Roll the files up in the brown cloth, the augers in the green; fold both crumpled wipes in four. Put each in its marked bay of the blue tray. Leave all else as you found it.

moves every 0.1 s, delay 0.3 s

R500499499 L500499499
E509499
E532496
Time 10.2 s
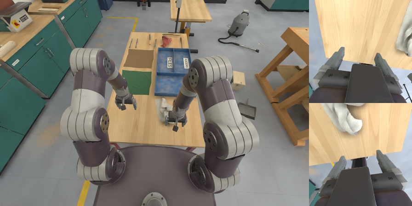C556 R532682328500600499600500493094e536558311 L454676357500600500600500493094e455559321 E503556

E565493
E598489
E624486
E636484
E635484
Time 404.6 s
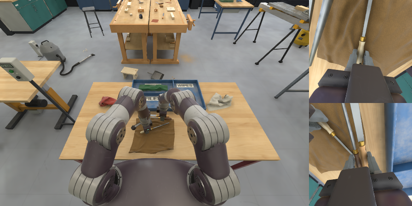C552 R516705373500600500510500599040e528598326 L483718352500600500533500406024e476595329 E500552

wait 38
L499496498
L499492497501501500500
R500498498 L499488496501503500500
R500499496 L498485493500505500500
R500501488500499500500 L495485483499509500500
R500503479500498500500 L493487473500513501500
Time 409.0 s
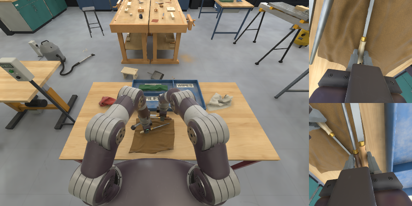C552 R516705373500600500510500599040e528598326 L483717352500600500533500406019e476594329 E500552

R500504475500498500500 L492488468500515501500
R501505475500498500500 L492489468500516500500
R501508476 L493490475499514500500
R500512477 L495491483499510500500
R500514479 L497492489500508500500
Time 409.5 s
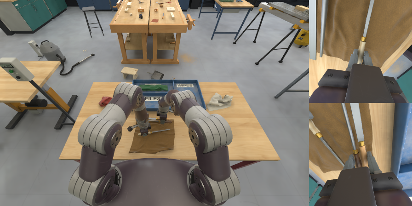C552 R516707365500600500508500600040e528595324 L481710342500600500514501401019e476585324 E500552

R500515482 L498494492500506500500
R500513489 L499496496500503500500
R500511495 L500498498
R500507499
R500504500
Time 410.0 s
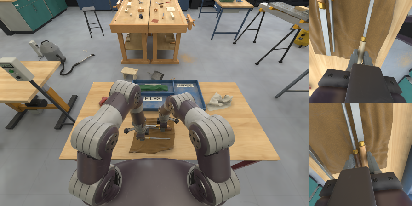C552 R516713355500600500507500600040e526597321 L478706333500600500495500400019e475580321 E500552

R500502499
hold
hold
hold
hold
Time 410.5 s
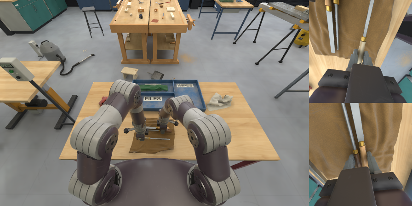C552 R516719353500600500507500600040e526600322 L478705333500600500494500400019e475579321 E500552

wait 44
R500498499500499500522
hold
hold
hold
hold
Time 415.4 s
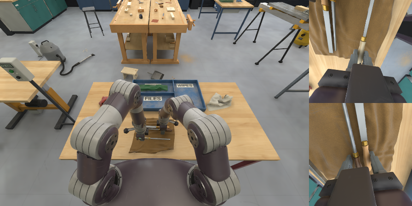C552 R516719353500600500506500600055e526600322 L478705333500600500494500400019e475579321 E500552

hold
hold
hold
R500499499
hold
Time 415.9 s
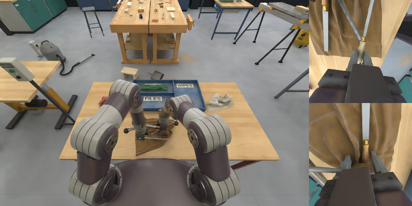C552 R516718353500600500506500600062e526600322 L478705333500600500494500400019e475579321 E500552

hold
hold
R500495499
R500491499
R500486499
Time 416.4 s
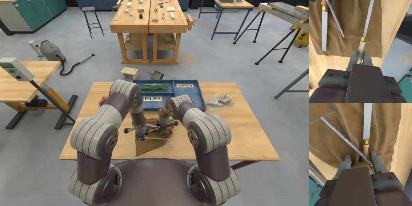C552 R516718353500600500506500600062e526600322 L478705333500600500494500400019e475579321 E500552

R501482500
R507480506500499500500
R514480513500498500500
R519481519500497500500e507494501 Le502500505
R522483522500497500500e516495505 Le502499504
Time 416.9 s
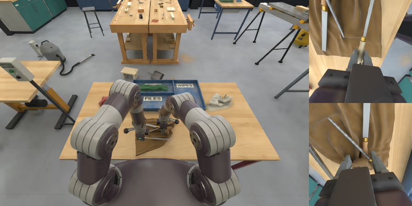C552 R516712354500600500506500600062e526595321 L478705333500600500494500400019e475579321 E500552

R525489524500498500500
R526495524
R521498520
R515499514
R508499507
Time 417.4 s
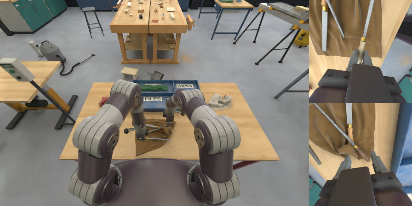C552 R526705364500600500501500600062e534593323 L478707333500600500494500400019e475580322 E500552

hold
hold
hold
hold
hold
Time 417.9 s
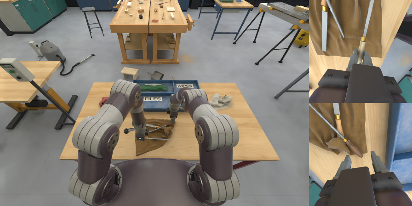C552 R533705371500600500501500600062e538595326 L478706333500600500494500400019e475580322 E500552

R500499498
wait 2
R499499499
hold
R500499499500500500493 L498499499
R501497497 L491497500
R502494494500500500493 L481495502
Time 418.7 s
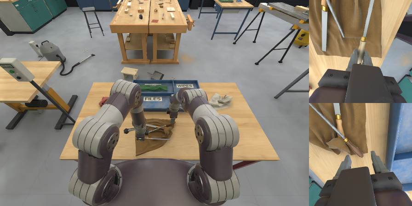C552 R533705370500600500501500600062e538595326 L478706333500600500494500400019e475580322 E500552

R504491490 L469492504
R505489486500500500493 L460491506
R502491479 L456492507
R499496471500500500493 L456494507
R497500462 L456496508
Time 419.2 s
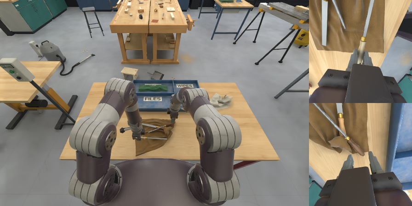C552 R534703368500600500501500600048e539592324 L470705334500600500494500400019e468578323 E500552

R496502457500500500496 L456498509
R495503456 L456498509
R494503456 L457498509
R495502464 L464498508
R497501474 L474498506
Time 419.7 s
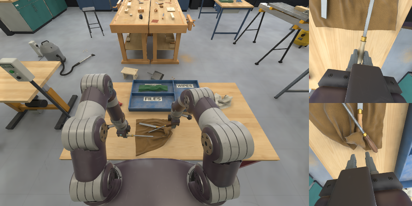C552 R534702352500600501501499600030e538584317 L447703337500600500494500400019e448576328 E500552

R499500486 L487498503
R501500495
hold
hold
hold
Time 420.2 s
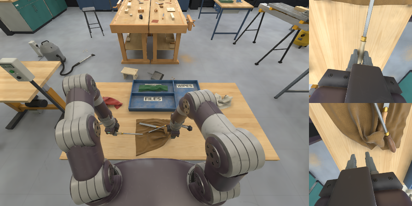C552 R532703336500600500501500600030e537581311 L431703341500600500494500400019e435577327 E500552

hold
R500501499500496500503
R500503500500492500500
R499504502500487500500
R499505502500484500500
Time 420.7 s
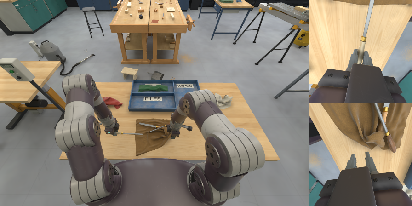C552 R532703336500600500501500600031e537581311 L430703341500600500494500400019e435577327 E500552

R498507502500483500500
R498507503500482500500
R499506502500482500500
R499506502501482500500
R499506502501483500500
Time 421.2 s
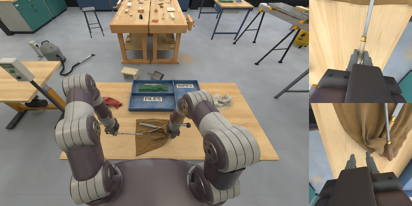C552 R531706337500600500477500597033e536583313 L430703341500600500494500400019e435577327 E500552

R498506502500483500500
R498506502500482500500
R499506503501482500500
R499506502501483500500
R499507502500484500500
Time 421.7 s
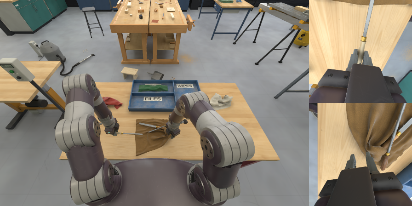C552 R530710338500600499446501584033e535587315 L430703341500600500494500400019e435577327 E500552

R499512501500488500500
R500516500500493500500
R500516500
R501514500
R501510499
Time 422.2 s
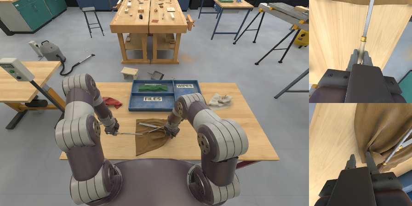C552 R529715340500600500423500564033e534592317 L430703341500600500494500400019e435577327 E500552

R500505499
hold
hold
R501502499500500500500
hold
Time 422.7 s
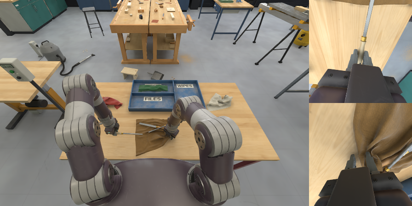C552 R529721341500600500422500563033e533598319 L430703341500600500494500400019e435577327 E500552

hold
R501502498500500500497
hold
hold
R501502498499500499497
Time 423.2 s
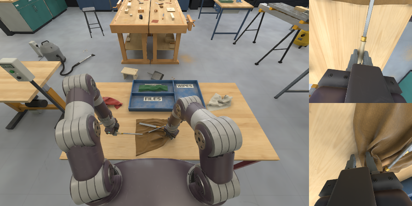C552 R529721341500600500422500562033e534598319 L430703341500600500494500400019e435577328 E500552

hold
R501502497499500500497
hold
R502502497499500500497
hold
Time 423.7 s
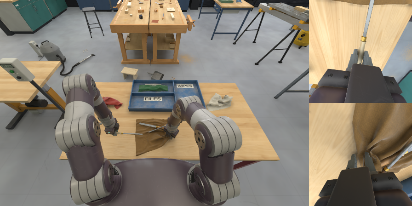C552 R529721341500600500422500562025e534598319 L431703341500600500494500400019e435577327 E500552

R502502497500500499497
hold
R502502497499501500497
hold
R501502497499500499497
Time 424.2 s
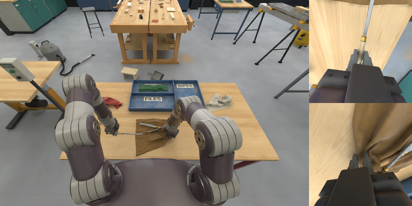C552 R529721341500600501422499562019e534598319 L431703341500600500494500400019e435577327 E500552

hold
R502502497499500500497
hold
R502502497500500500497
hold
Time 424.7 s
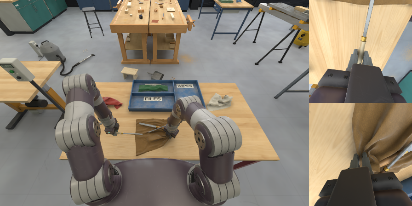C552 R529721341500600500422500562012e533598319 L431703341500600500494500400019e435577327 E500552

R501502497499500499497
hold
hold
hold
hold
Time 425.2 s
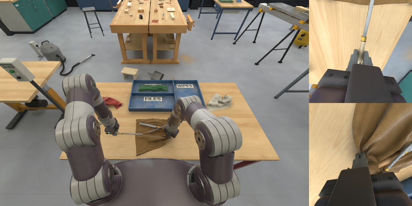C552 R529721341500600500422500562003e534597319 L430703341500600500494500400019e435577327 E500552

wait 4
R501499495500504500500
R501496493500507500500e501498493
R501490491500511500500e501492492 Le500500498
R501487489500514500500
R501490486500515500500
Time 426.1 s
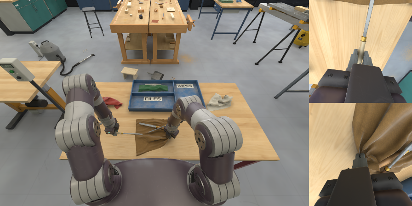C552 R529720340500600500423500564002e533597319 L430703341500600500494500400019e435577327 E500552

R500496484500515500500
R500499483500516501500
R500500483500516501500
R500499483500515500500
R499499483499515500500
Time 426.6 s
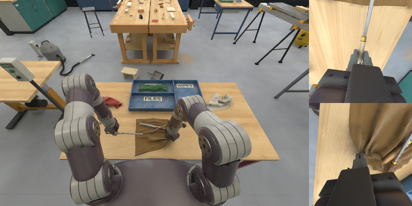C552 R529716333500600500444500583002e533592315 L430702341500600500494500400019e435576327 E500552

R499499483499515500500
R500499483500515500500e499498491
R500499483500515500500e499500487
R500499484500515500500e499499489
R500499487500512500500e498499494
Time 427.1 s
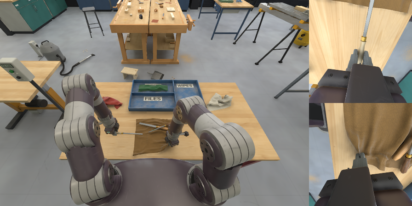C552 R528716324500600500470500595002e532590312 L430702341500600500494500400019e435576327 E500552

R500499490500509500500e499500496
R500500495
hold
hold
R501499499
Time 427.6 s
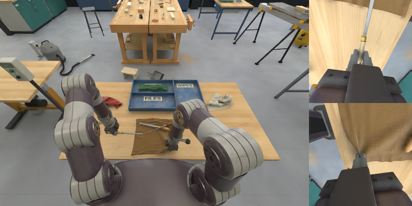C552 R528715318500600500492500600002e532589307 L430701341500600500494500400019e435576327 E500552

hold
hold
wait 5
R502502496500503500500
R503504493500505500500
R503505491500506500500
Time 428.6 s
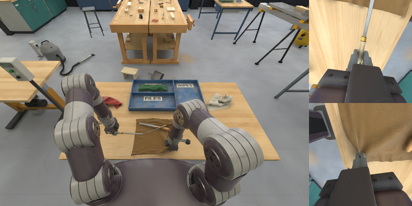C552 R528715318500600500492500600002e532589307 L430701341500600500494500400019e435576326 E500552

R502505491500506500500e498504503
R501503494e499503503
Re500501501
hold
hold
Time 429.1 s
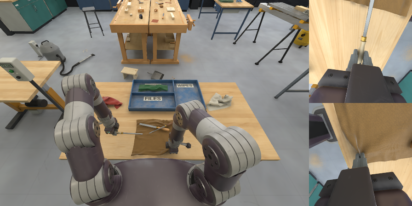C552 R529718314500600500501500600002e531591307 L430702341500600500494500400019e435576327 E500552

R501499498500500500538
hold
hold
hold
hold
hold
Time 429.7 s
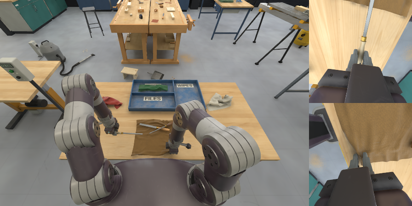C552 R529718314500600500501500600032e531591308 L430702341500600500494500400019e435576327 E500552

R500494499
R500488499
R500486498
R501487498
R501491499
hold
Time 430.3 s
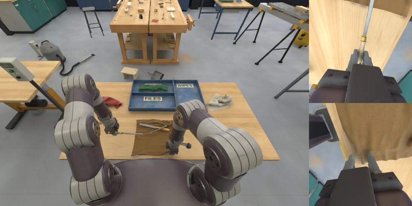C552 R529716314500600500501500600040e531589307 L430702341500600500494500400019e435576327 E500552

hold
hold
R501494507e500495508 Le500500499
R502489517e501490518 Le500500498
R503489530500497500500
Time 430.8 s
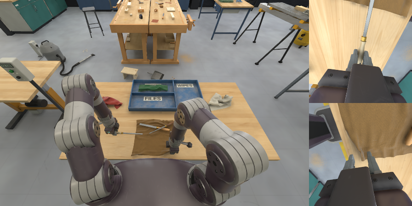C552 R529712314500600500501500600040e532585305 L430702341500600500494500400019e435576327 E500552

R503491540500493500500
R503494545500490500500
R502498546501488500500
R502499546501487500500
R503499546501487500500
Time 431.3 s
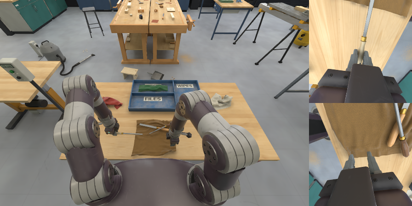C552 R530708328500600499494501600040e534583312 L431703341500600500494500400019e435577326 E500552

R503499546501487500500
R502499545501488500500
R502499537501490499500
R502499525501493499500
R501499513501497500500
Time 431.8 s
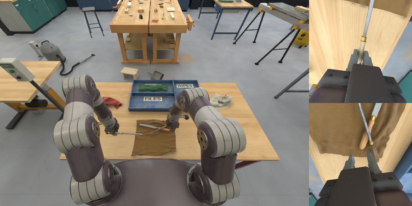C552 R531708351500600499472501596040e537588321 L430703341500600500494500400019e435577326 E500552

hold
R500499499
hold
hold
hold
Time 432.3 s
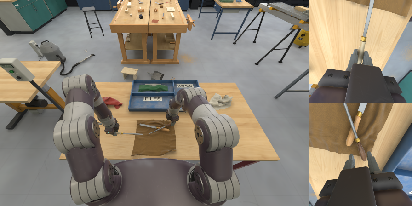C552 R532708364500600500462500593040e537593326 L430703341500600500494500400019e435577326 E500552

R501503500500498500495
R501506502500496500500
R501510503500495500500
R502513502500495500500
R502512502
R501510500
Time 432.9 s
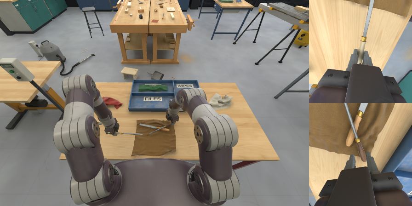C552 R532709364500600500460500592035e537594326 L430703341500600500494500400019e435577326 E500552

R500509499
R500509499
R500507499
R501505499
R501502499
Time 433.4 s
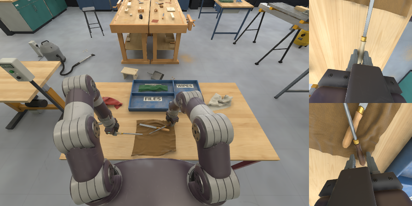C552 R532715365500600499456501590035e537600328 L430703341500600500494500400019e435577326 E500552

hold
hold
hold
R500499499500500500465
hold
hold
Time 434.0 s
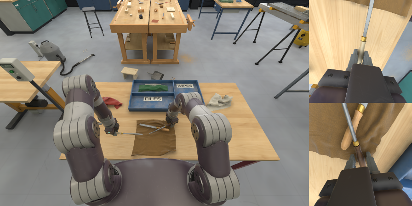C552 R532719365500600500456500590035e537602328 L430703341500600500494500400019e435577326 E500552

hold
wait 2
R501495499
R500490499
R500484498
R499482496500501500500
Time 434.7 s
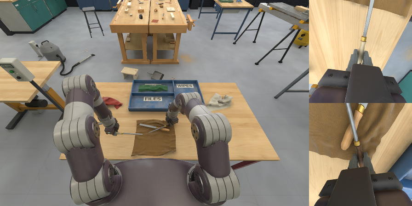C552 R532719365500600500456500590020e537602328 L430703341500600500494500400019e435577326 E500552

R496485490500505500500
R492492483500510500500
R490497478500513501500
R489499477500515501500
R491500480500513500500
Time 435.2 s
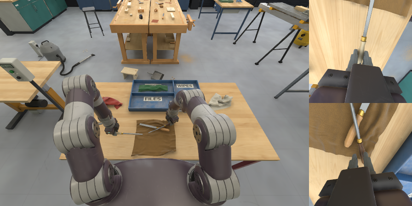C552 R531712363500600500459500591021e537596326 L430703341500600500494500400019e435577326 E500552

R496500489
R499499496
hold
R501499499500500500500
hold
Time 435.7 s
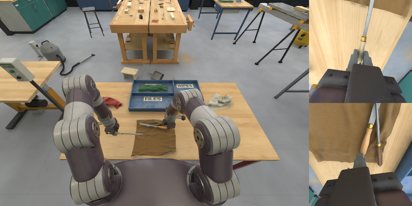C552 R527711354500600501479500598000e533592323 L431703341500600500494500400019e435577326 E500552

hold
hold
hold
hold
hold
